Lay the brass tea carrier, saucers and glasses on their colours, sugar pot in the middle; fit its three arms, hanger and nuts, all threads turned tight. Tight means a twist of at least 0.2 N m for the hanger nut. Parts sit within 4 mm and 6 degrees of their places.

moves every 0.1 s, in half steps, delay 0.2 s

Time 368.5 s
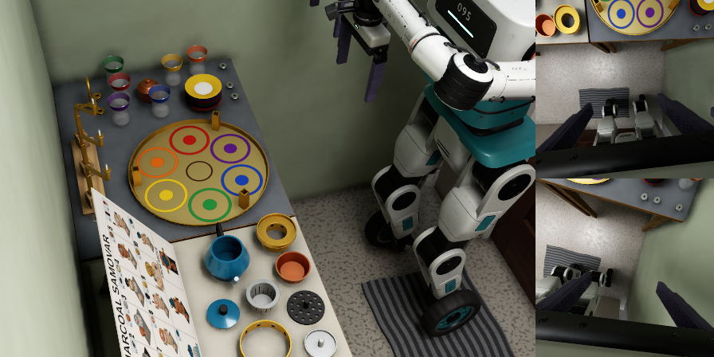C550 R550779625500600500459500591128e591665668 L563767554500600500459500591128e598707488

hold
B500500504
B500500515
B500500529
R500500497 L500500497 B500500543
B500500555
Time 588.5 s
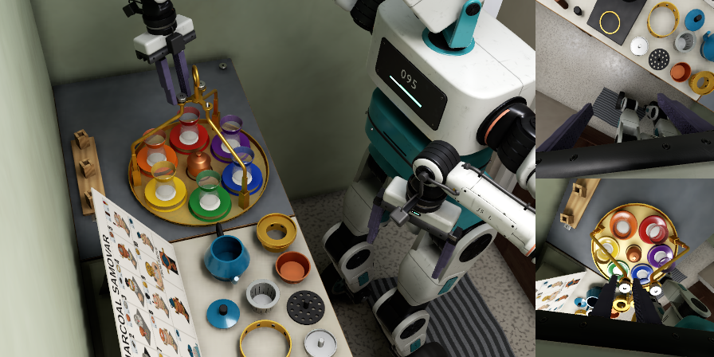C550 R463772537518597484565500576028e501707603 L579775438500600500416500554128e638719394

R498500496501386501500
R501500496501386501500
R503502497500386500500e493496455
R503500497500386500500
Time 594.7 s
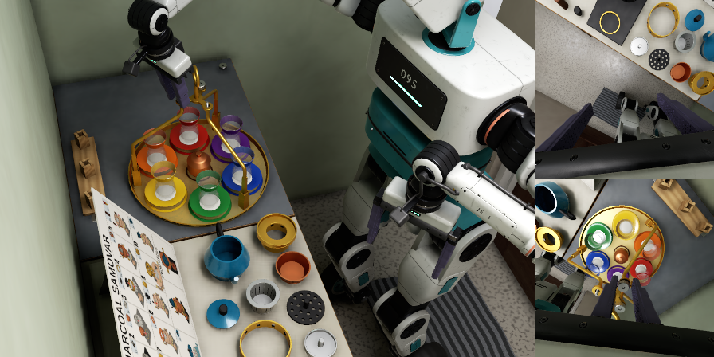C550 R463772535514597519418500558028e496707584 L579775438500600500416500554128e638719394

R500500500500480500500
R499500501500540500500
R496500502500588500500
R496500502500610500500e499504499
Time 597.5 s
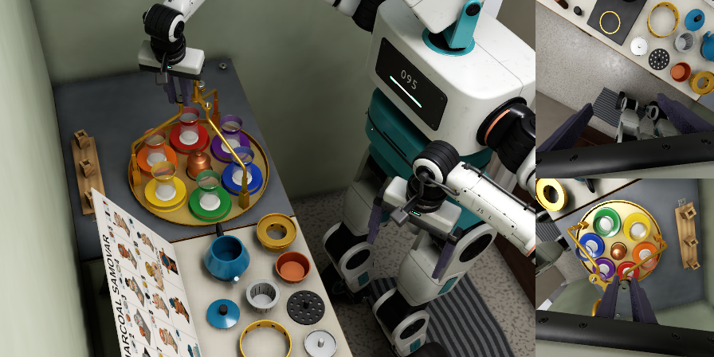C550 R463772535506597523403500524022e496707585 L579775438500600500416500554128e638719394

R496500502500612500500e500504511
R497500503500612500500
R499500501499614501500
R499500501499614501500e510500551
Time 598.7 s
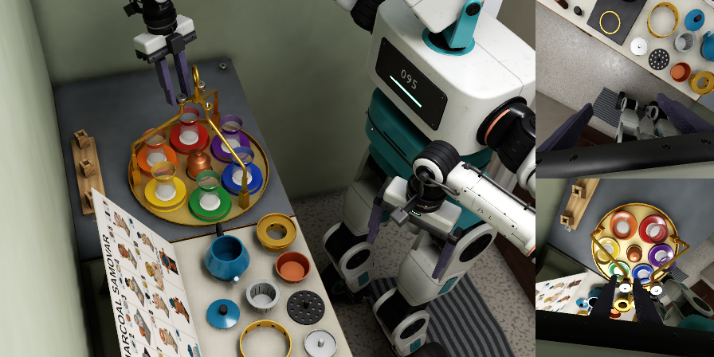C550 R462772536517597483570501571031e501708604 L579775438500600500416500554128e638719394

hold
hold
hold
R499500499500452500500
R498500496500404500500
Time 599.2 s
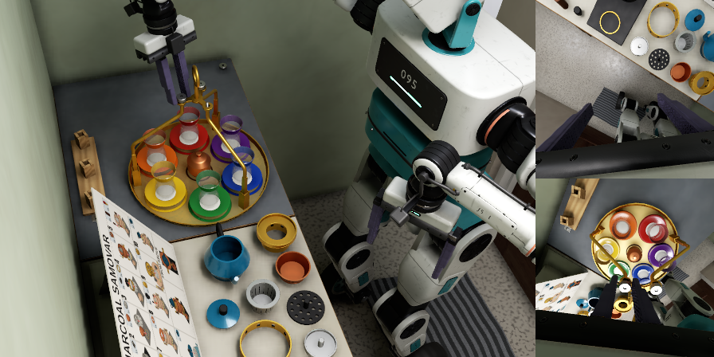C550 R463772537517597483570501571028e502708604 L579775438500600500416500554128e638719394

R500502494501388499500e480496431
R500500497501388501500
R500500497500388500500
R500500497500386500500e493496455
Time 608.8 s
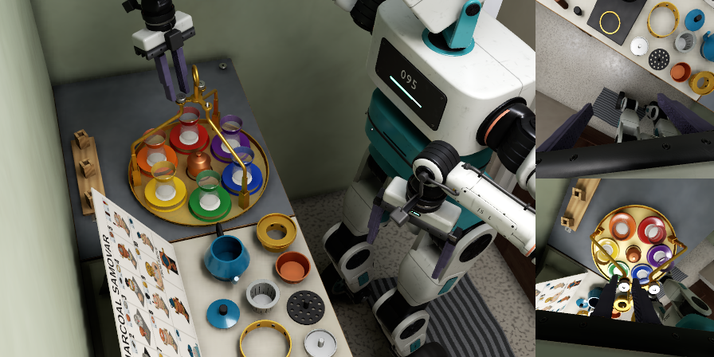C550 R462770538517597483570500571028e501708604 L579775438500600500416500554128e638719394

R512540580507504507500e530518564
R517554590509506508500
R520558593512506508508
R521558594512506508500
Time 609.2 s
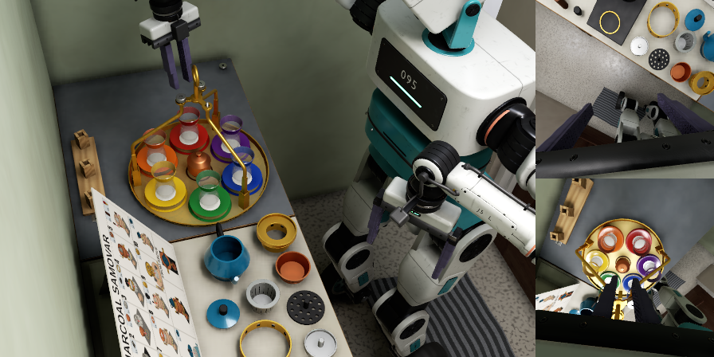C550 R463774553512598487572500569028e506710614 L579775438500600500416500554128e638719394

R522560593510506507500
R521560594510506507500
R520558593512506508500
R521558594512506508500
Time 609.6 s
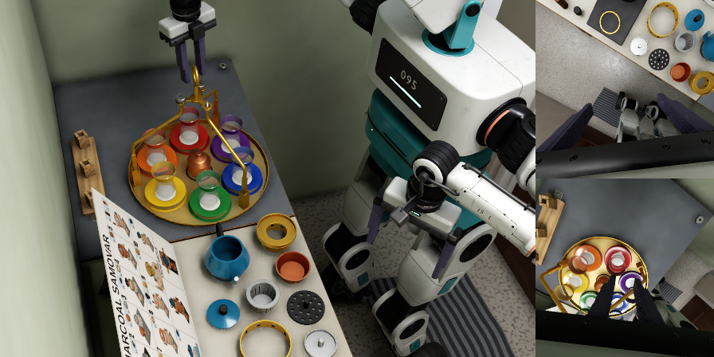C550 R468787574506600494576500566036e516721629 L579775438500600500416500554128e638719394

R521558594512506508500
R521558594512506508500
R521558591512506508500
R521558591512506508500
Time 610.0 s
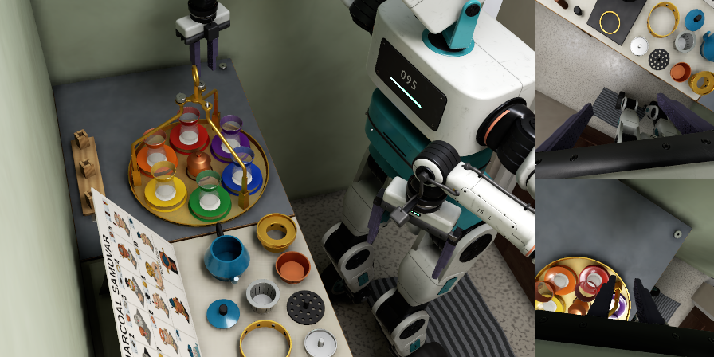C550 R473800594499600502579499562036e529733640 L579775438500600500416500554128e638719394

R521558594512506508500
R521558594510506510500
R520556593510506510500
R520554590510506507500
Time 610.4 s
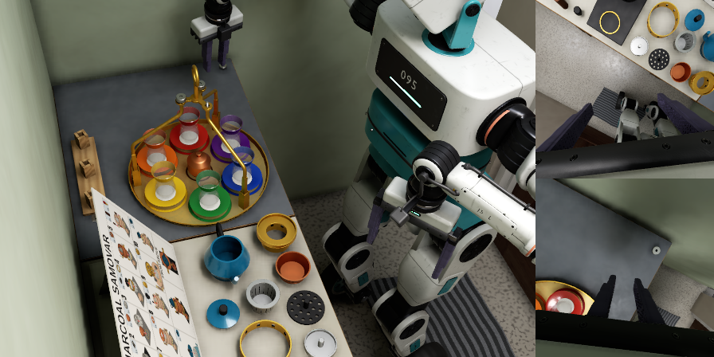C550 R478813615493599510581500558036e545742646 L579775438500600500416500554128e638719394

R519552584510506507500e551514507
R515540563507504507500e541516503
R508524538504502504500
R503510517503502503500
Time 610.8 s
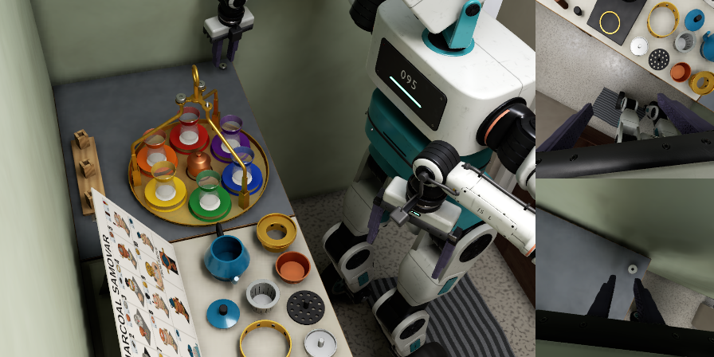C550 R483825633488598518584500555036e558746648 L579775438500600500416500554128e638719394

hold
hold
hold
R499510501
R499520504501500499500
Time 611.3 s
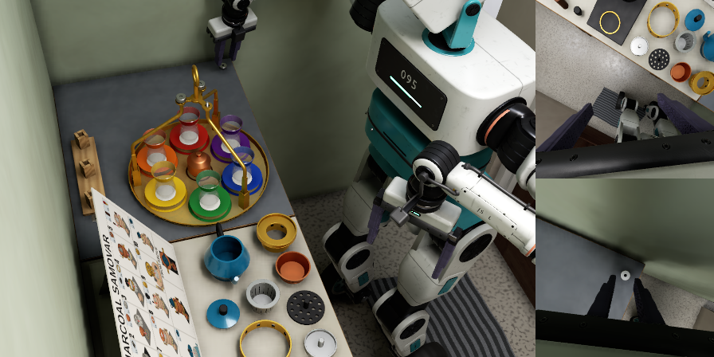C550 R483827637487597519584501554036e562747648 L579775438500600500416500554128e638719394

R497530506
R495534506
R496530504
R497520503
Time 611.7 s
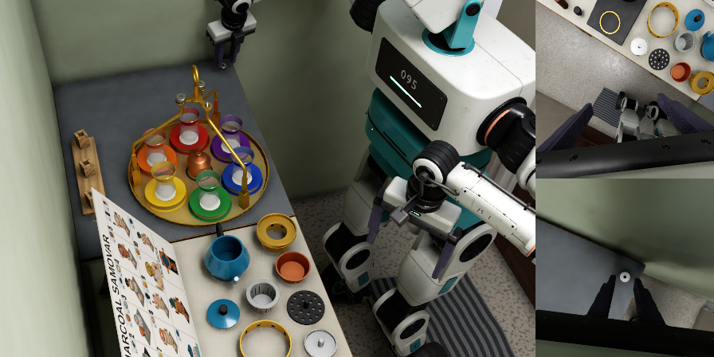C550 R483831638487597520584500554036e560747648 L579775438500600500416500554128e638719394

R499510501
hold
hold
R500500500500500500464
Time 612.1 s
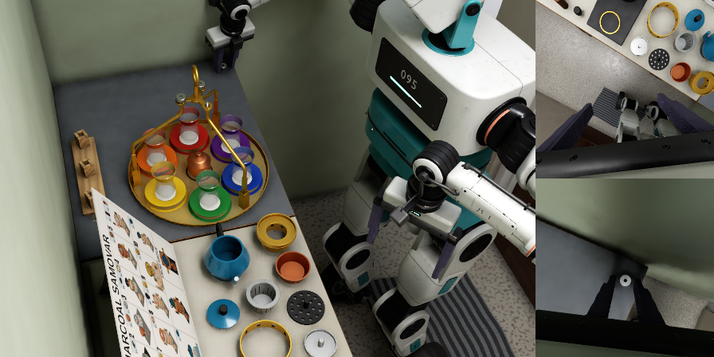C550 R482836638487597520584500554036e558746648 L579775438500600500416500554128e638719394

hold
hold
hold
hold
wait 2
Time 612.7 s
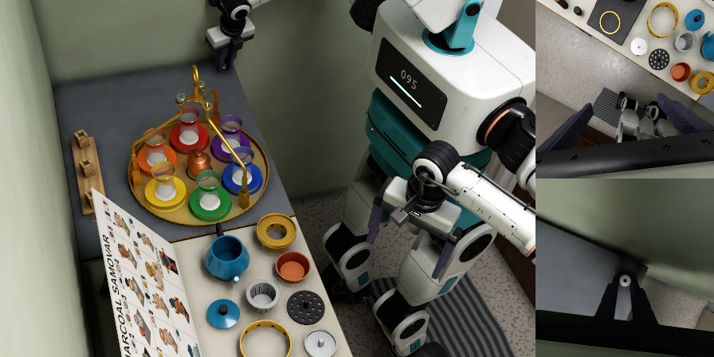C550 R482836638487597520584500554022e558747648 L579775438500600500416500554128e638719394

hold
R500488497
R501476493500498500500
R501458476500492500500e510502501
R499444458500484500500e504498501
R498436438500478500500e494494500
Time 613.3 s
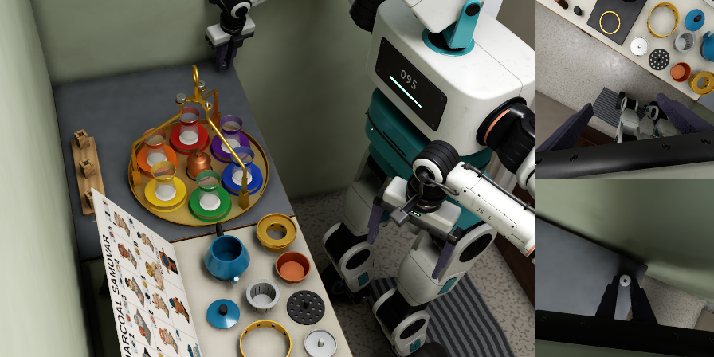C550 R482832637487597520584500555022e559746648 L579775438500600500416500554128e638719394

R499434425499474499500e484492499
R499434419500472500500e477490498
R500434418500472500500e469488495
R499434419500472500500e463490493
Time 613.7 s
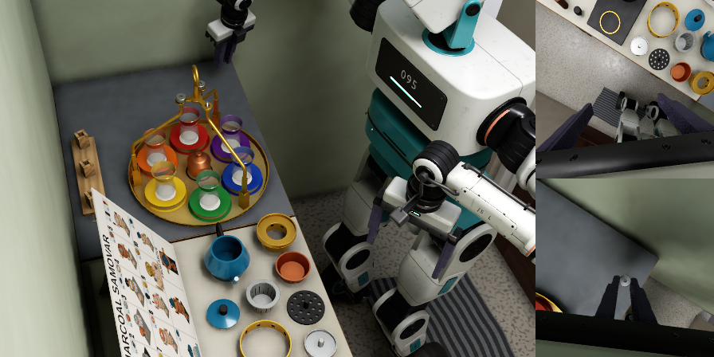C550 R482818623483597517573500569022e558745648 L579775438500600500416500554128e638719394

R498434418499472499500
R498434418499472499500
R500436418499472499500
R499434417500472500500
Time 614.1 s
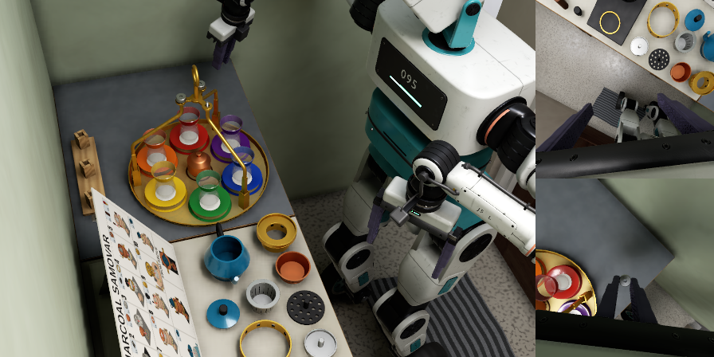C550 R481803605480597513556500583022e551743647 L579775438500600500416500554128e638719394

R499434417500472500500
R500434418500472500500
R499434419499472499500
R499434419499472499500
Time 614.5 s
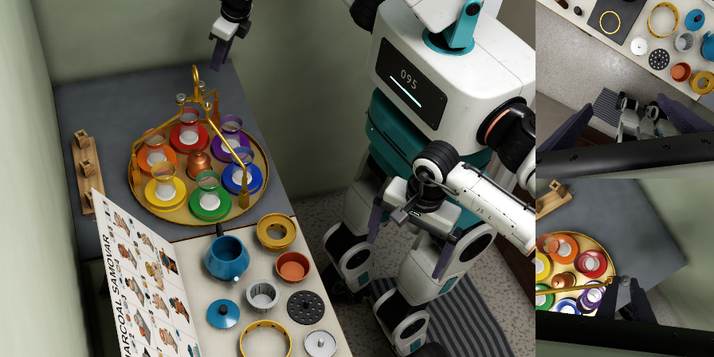C550 R481789587478597509537500593022e538736644 L579775438500600500416500554128e638719394

R500436418500472500500
R499436417500472500500
R499438417500472500500
R499448417499472499500e456446450
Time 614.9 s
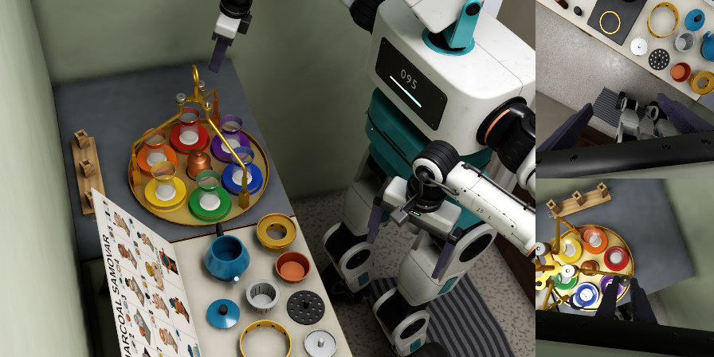C550 R481774569477597504517500599022e524727636 L579775438500600500416500554128e638719394

R499462417497470500500
R499480417499470501500
R500496415500472500500
R498506421500474500500
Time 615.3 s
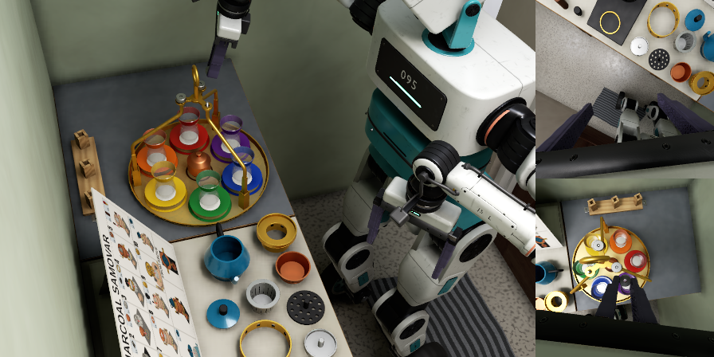C550 R480764550477597499495500600022e513715624 L579775438500600500416500554128e638719394

R498512432497476500500
R499514458497484500500
R499514480
R501510493499498501500
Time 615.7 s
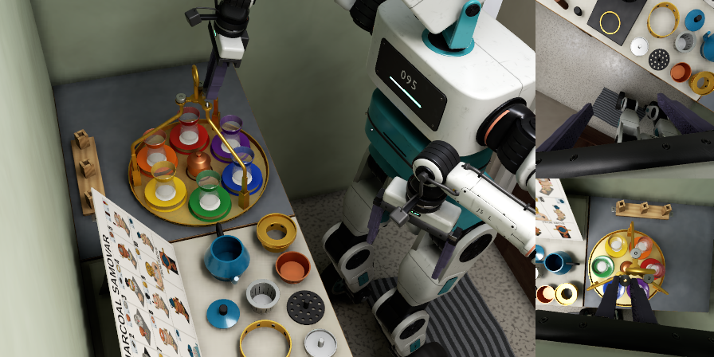C550 R480766535478597495476500597022e506710613 L579775438500600500416500554128e638719394

hold
hold
hold
R499500501
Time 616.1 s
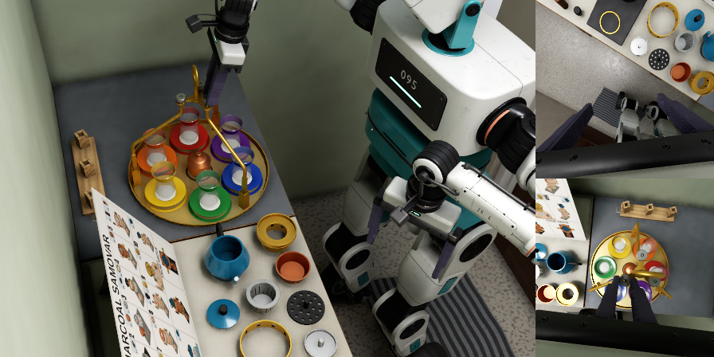C550 R480767533477597494475500597022e505710611 L579775438500600500416500554128e638719394

R499504501
R499506501
R499508501
R500508500
R500506500
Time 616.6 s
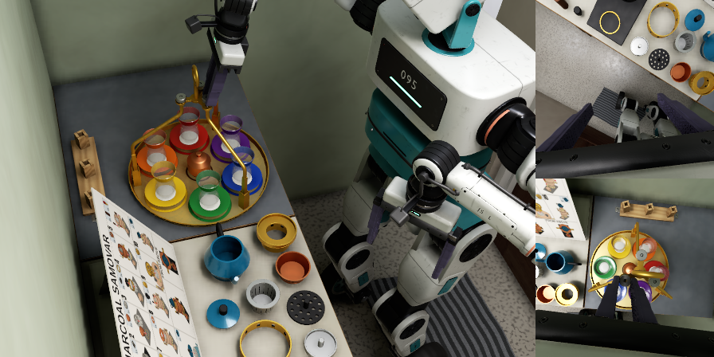C550 R479768533477597494475500597022e505710612 L579775438500600500416500554128e638719394

hold
hold
hold
R500504500e501494499
R500508500
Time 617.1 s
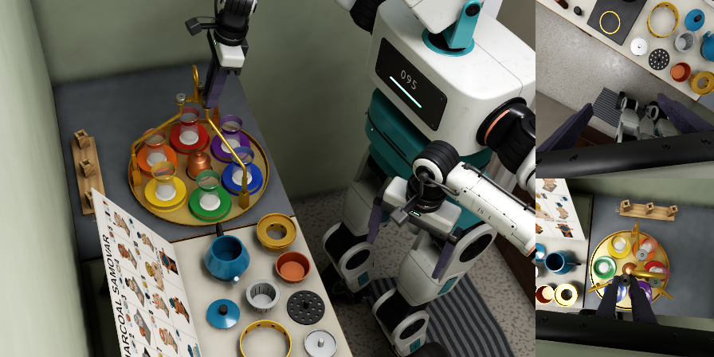C550 R479769533477597494475500597022e505711612 L579775438500600500416500554128e638719394

R500506500
R500504500501506499500
R500504500501540499500
R500504497501576499500
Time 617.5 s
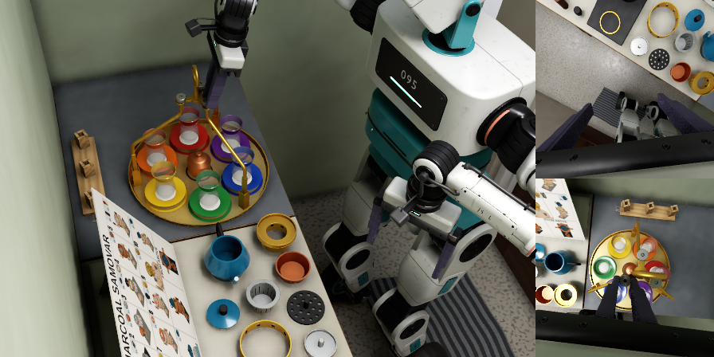C550 R479770533477597494475500597022e505710612 L579775438500600500416500554128e638719394

R500504497501592499500e483474448
R500504497500594500500
R500504497500596500500
R499504499500596500500e490482449
